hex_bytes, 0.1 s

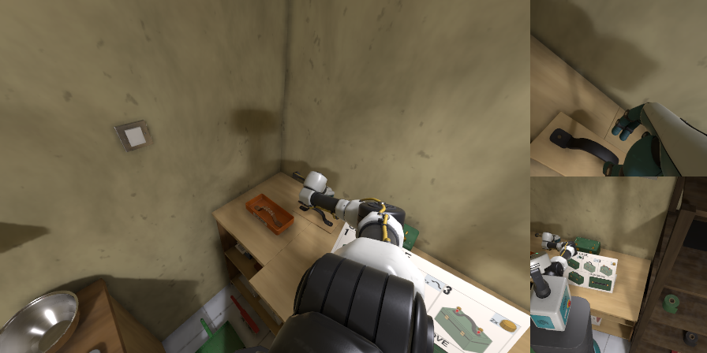R 252 669 679, 0 100 0, 69 0 73, 38, tips 15 20 124, 24 73 125, 6 74 126, -10 40 66, -21 39 60. Base. Head -54 37. Camera 1568, 0 60 80, 100 0 0

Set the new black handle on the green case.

8058028508008008009A5800800800800800800800800800800800800800800800800800800800800
